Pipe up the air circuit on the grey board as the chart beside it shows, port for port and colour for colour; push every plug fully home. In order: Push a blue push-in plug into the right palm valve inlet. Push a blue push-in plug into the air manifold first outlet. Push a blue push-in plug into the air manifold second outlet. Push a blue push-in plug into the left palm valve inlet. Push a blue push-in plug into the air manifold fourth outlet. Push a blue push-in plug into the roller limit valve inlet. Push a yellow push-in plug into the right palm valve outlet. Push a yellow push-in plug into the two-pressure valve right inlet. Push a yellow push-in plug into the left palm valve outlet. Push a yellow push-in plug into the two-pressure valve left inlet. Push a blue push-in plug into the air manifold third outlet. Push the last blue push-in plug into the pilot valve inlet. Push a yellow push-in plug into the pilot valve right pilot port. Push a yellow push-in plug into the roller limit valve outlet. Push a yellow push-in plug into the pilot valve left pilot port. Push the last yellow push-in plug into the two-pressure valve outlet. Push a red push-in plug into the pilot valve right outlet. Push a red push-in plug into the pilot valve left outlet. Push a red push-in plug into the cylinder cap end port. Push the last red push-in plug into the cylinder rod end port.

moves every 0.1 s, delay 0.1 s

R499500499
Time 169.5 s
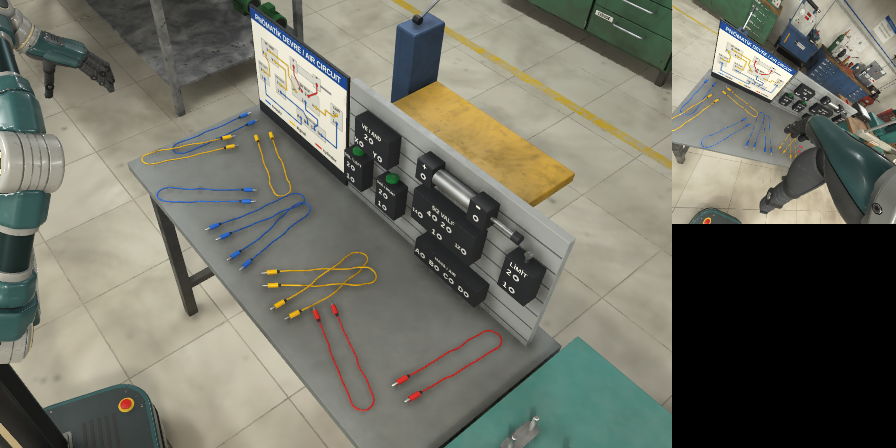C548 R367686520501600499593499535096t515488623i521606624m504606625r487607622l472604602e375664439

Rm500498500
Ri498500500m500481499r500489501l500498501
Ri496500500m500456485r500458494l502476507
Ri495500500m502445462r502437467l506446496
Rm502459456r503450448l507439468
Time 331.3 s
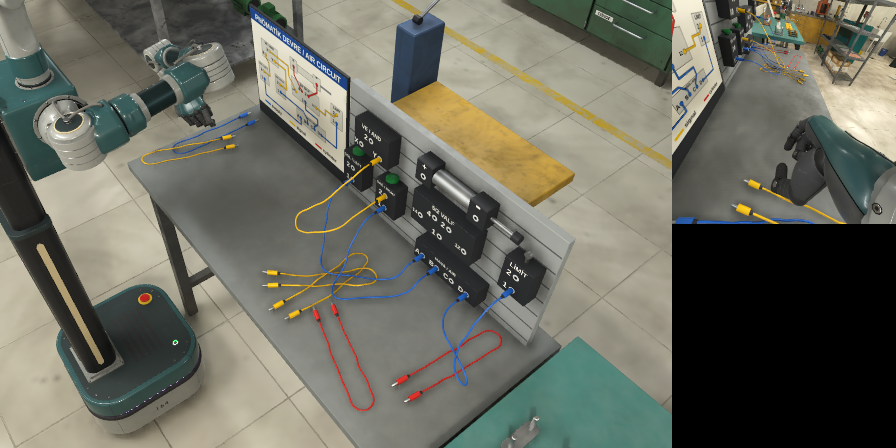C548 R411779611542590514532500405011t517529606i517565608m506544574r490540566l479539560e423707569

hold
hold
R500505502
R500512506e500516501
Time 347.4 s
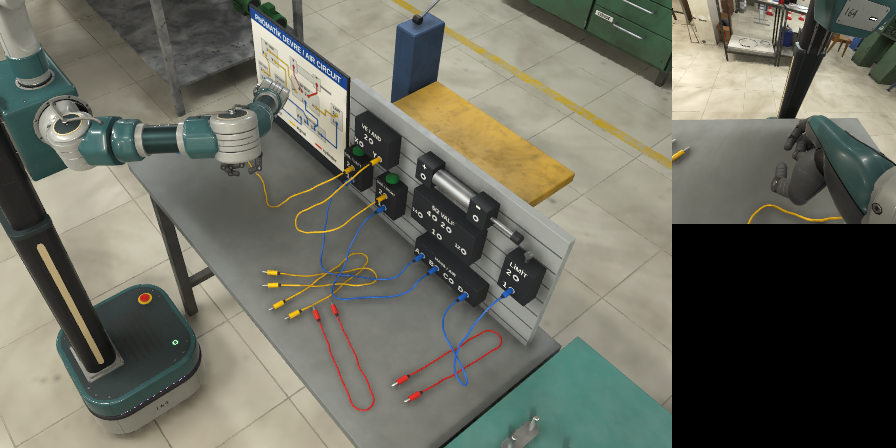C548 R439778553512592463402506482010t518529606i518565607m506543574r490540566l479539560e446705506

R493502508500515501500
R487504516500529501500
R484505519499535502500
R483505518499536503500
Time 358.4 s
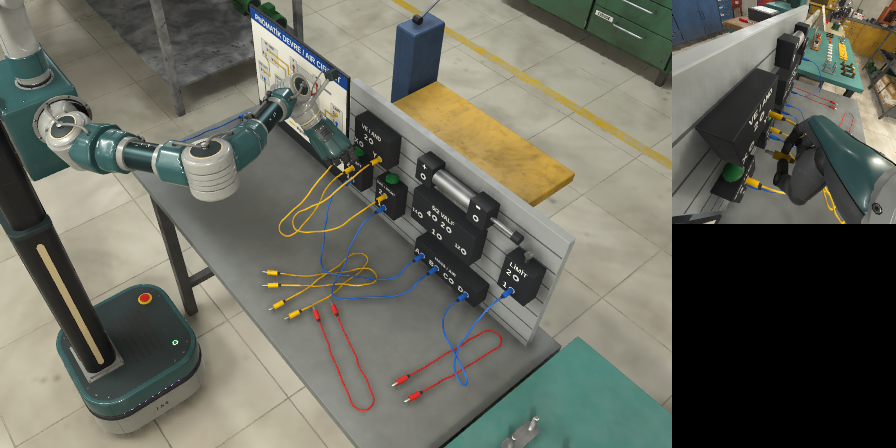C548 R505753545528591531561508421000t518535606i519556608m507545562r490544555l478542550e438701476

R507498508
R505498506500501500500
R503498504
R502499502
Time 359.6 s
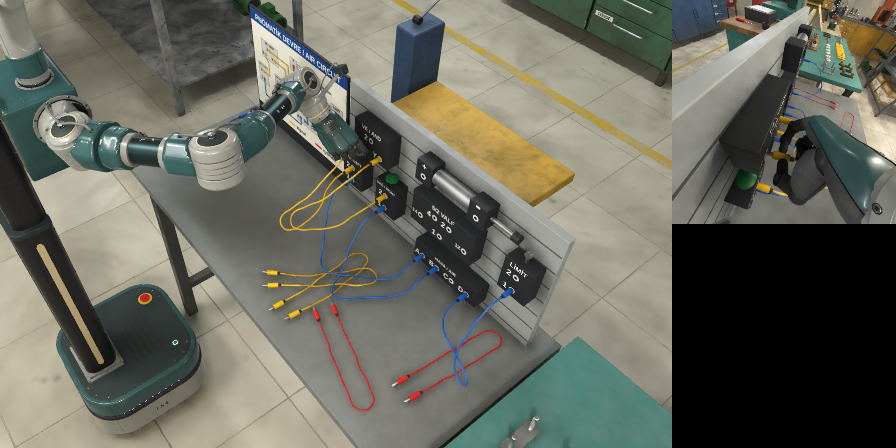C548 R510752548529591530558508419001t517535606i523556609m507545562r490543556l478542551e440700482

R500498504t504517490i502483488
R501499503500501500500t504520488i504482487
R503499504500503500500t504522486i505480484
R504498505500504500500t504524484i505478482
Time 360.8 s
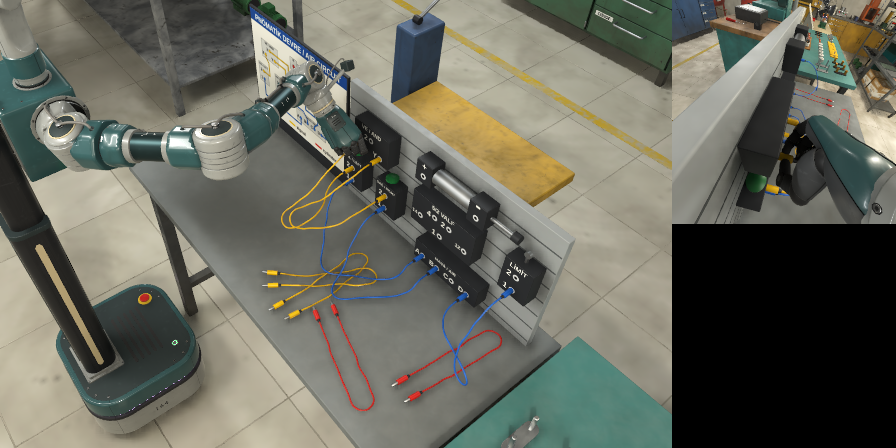C548 R512752551531591527552508415000t514536606i519556608m507545562r490543556l478542551e443699490

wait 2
R501499503500500500500t505519488i504481486
R499499500t502508496i501492496
R498500500t500499500i499500500
Ri500501500
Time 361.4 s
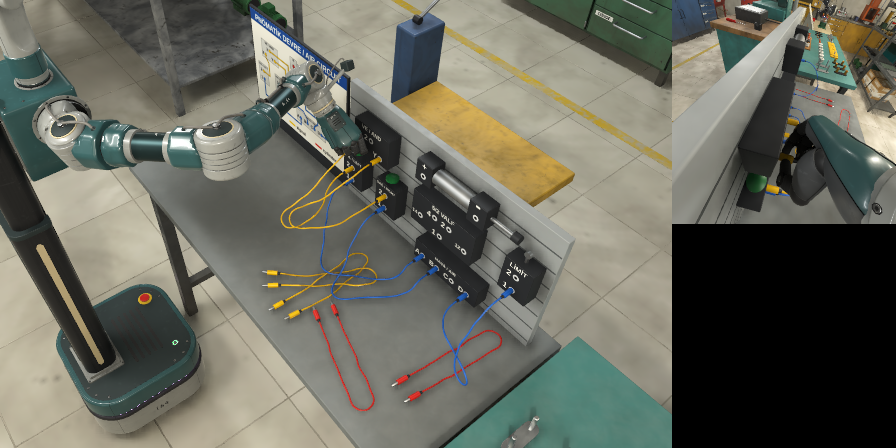C548 R512752551531591527552508415000t514536606i518556608m507545562r490543556l478542551e442699489

R498499501t500498500i500502500
R496497499t500497501i500502500
R494494497t500494502i499505500m500500501r500499501l500500501
R492491494t502494501i499508499m500499505r500498503l500498504
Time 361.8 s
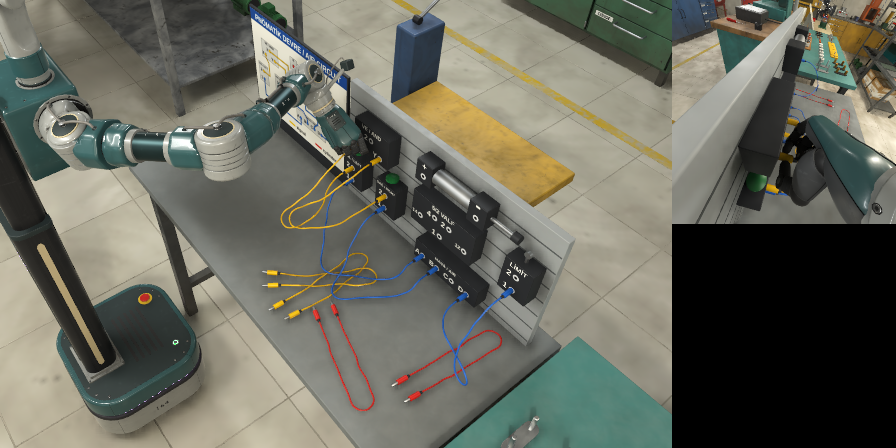C548 R512752551531591527553508415004t514533606i518560609m507545562r490543556l478542551e442699488

R487488490t503497500i500505499m500498507r500496505l500499503e496494490
R483485487499501500500i500502499m500498507r500498506l501498505
R477485487m500500506r500500504l500500503
R474487490500500500500t501500500m500500505r500501503l500500503
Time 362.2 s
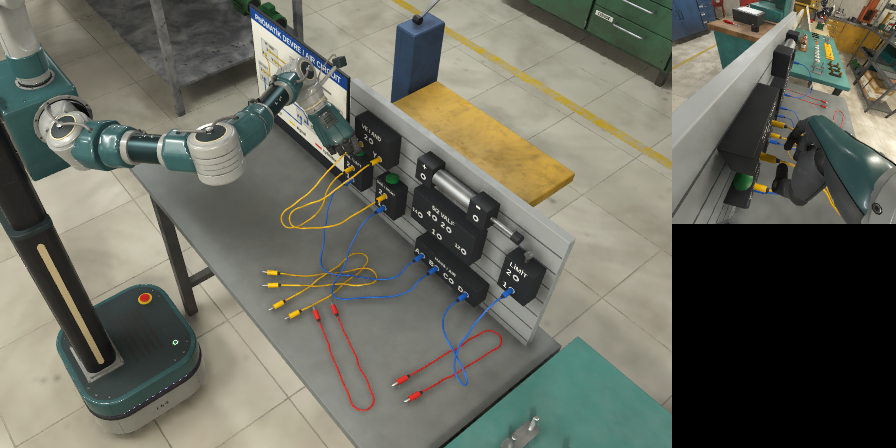C548 R506747546531591526552507415010t516529606i518565608m506543570r490540562l478540555e440697483

R471493500r500500502l500500502
R469501511500499499500r500500502
R468511526r500500502
R469518537500499498500l501500501e509498525
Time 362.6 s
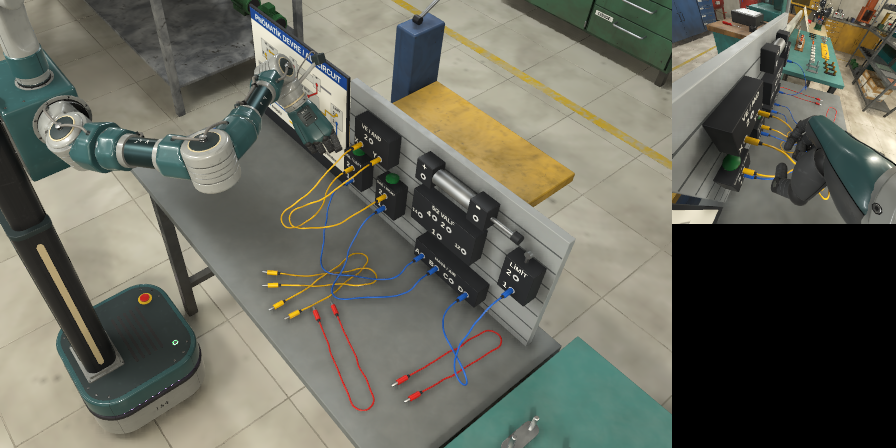C548 R494745547532591527553507415010t517529606i518565607m506543574r490541565l478540558e438697478

R469522544e511497535
R468522545500499498500e511500540
R468523545500499498500l500499501e510503543
R468523545500499498500
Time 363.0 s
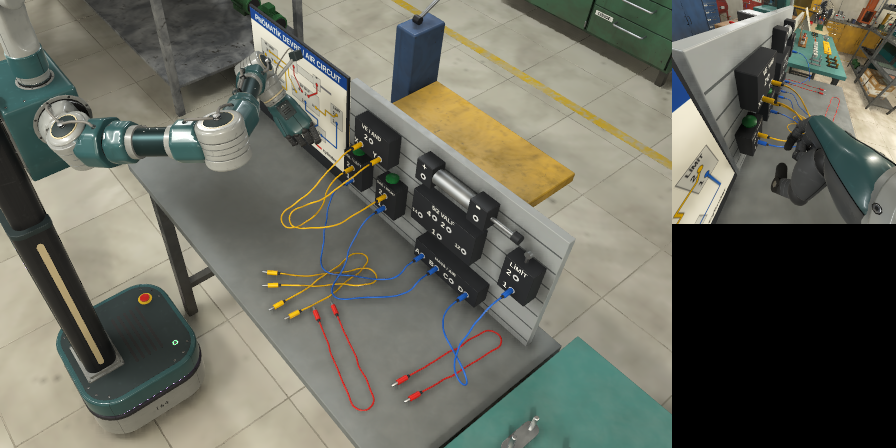C548 R482755566534590527554505416010t517529606i518565607m506543574r490541566l479540559e443697492

R468523546500499498500
R468523546501499498500
R468523546501499498500
R468523545500499498500e500536545
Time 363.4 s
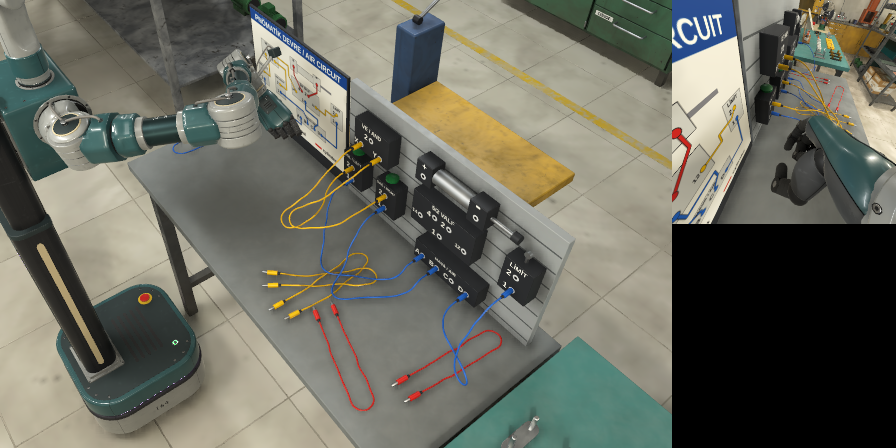C548 R467766587537589528555504416010t517529606i518565607m506543574r490541566l478539560e445702518

R468523545500499498500
R468525544501499498500
R468523545e485555543
R468524545500499498500e480550542
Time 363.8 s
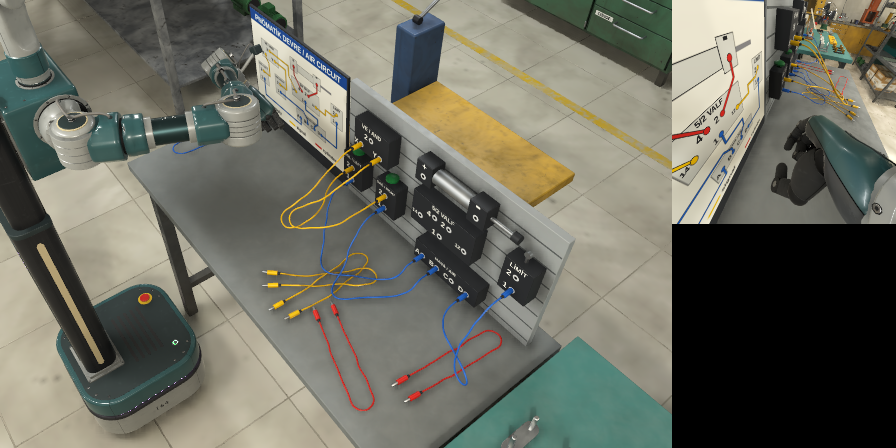C548 R456775604538588529556503417011t517529606i518565607m506543574r490541566l478539560e444717533

R468524545500499498500e475537545
R468524545501499497500e472528544
R468523545501499497500e468523544
R468523545501498498500
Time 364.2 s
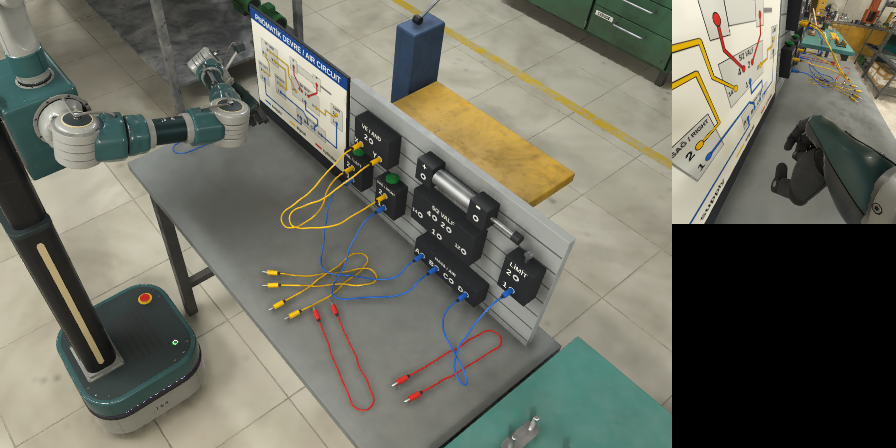C548 R444785623540587529556501417011t517529606i518565607m506543574r490541566l478539560e434734551

R469524544501498498500
R471525540501499498500
R476526534501499498500e460518530
R482528526e463519523
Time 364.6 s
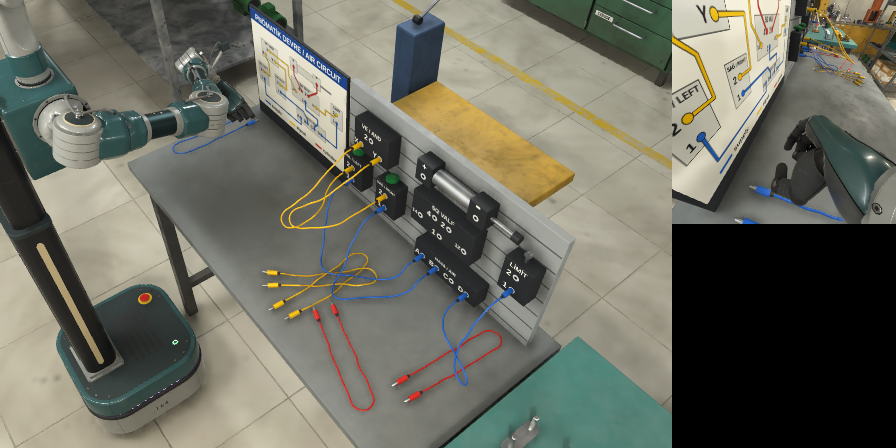C548 R431795641542586530558500418011t517529606i518565607m506543574r490541566l478539560e418741569

R489528516
R494524509
R498518503e486512503
R499511500e492511500
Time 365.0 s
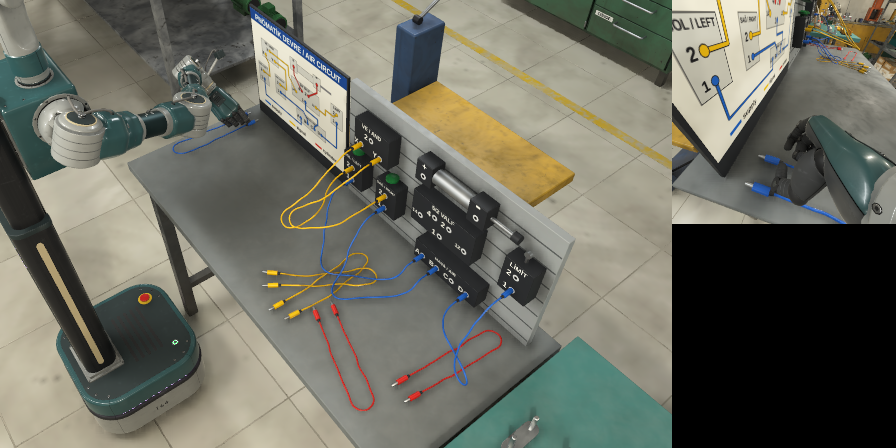C548 R427807648543585530558500419010t517529606i518565607m506543574r490541566l478539560e404749576

R500505499e496507499
R500501499500500499500e498502500
hold
hold
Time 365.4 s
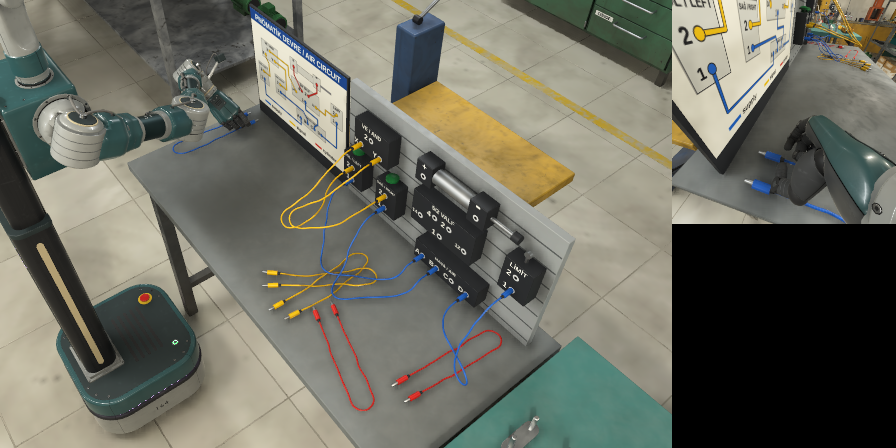C548 R428809648543585530558500419010t517529606i518565607m507543574r490541566l478539560e403750576

hold
hold
hold
R500500499
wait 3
R500499499
R501500499
R502500500
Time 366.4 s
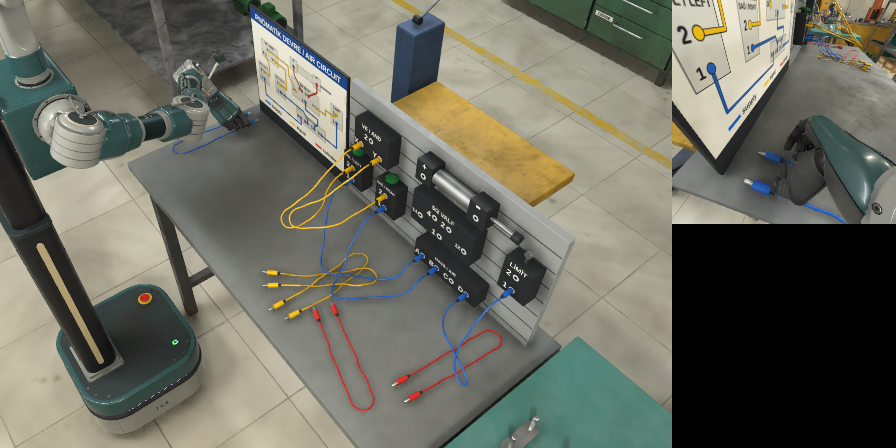C548 R428809648543585530558500419010t517529606i518565607m507543574r490541566l478539560e403750575

R503501500500499500500
R504502501
R505502500
R504502500
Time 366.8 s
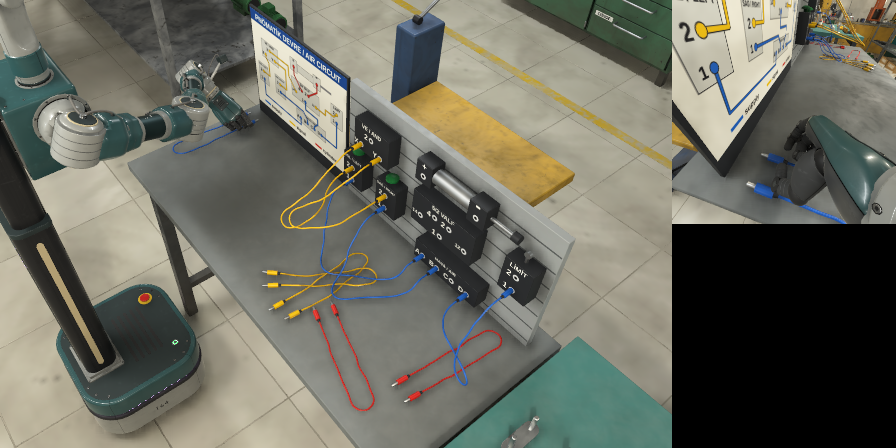C548 R430809648543585531559500419010t517529606i518565607m506543574r490541566l478539560e403750575

R504501500501500500500
R504502500
R503502500
R502503499
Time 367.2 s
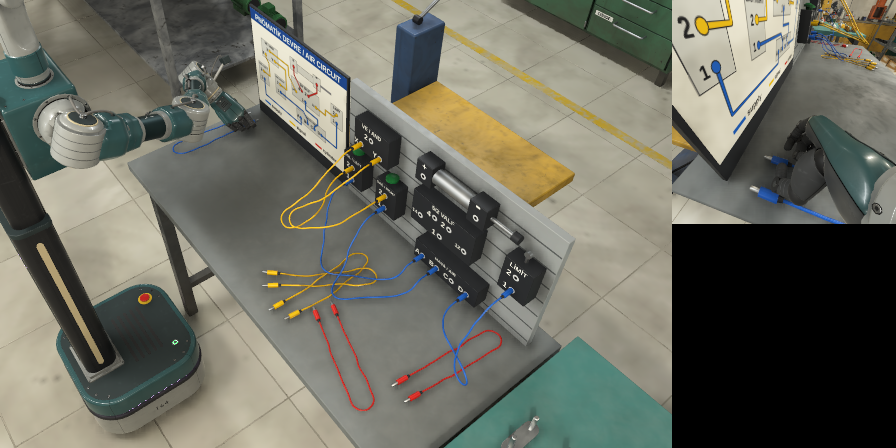C548 R432810648543585531559500419010t517529606i518565607m506543574r490541566l478539560e403751575

R501503498
R502503497
R502503496
R501504497
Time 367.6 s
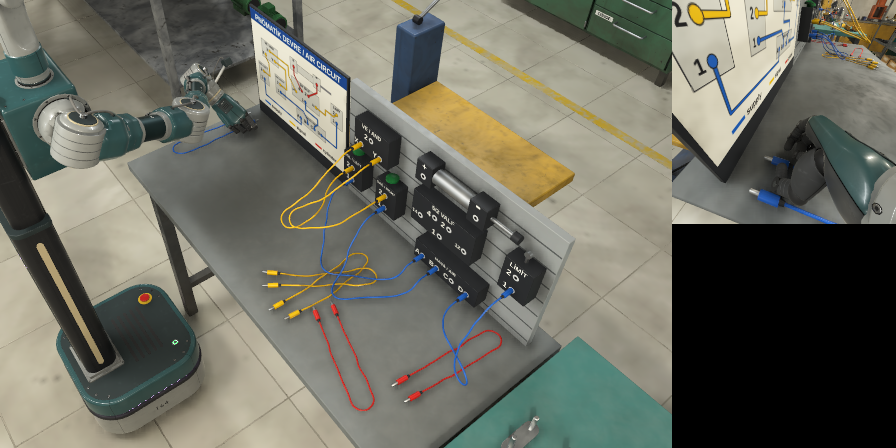C548 R433812648543585531559500419011t517529606i518565607m506543574r490541566l478539560e403751575

R500504498
R500504499
R500505499
R499505499
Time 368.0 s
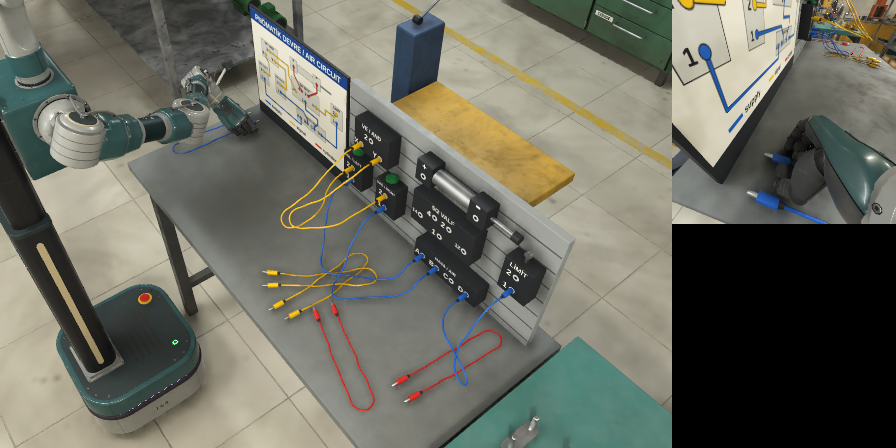C548 R433814647543585531559500419010t517529606i518565607m506543574r490541566l478539560e403752575

R499500499
R500499499
hold
hold
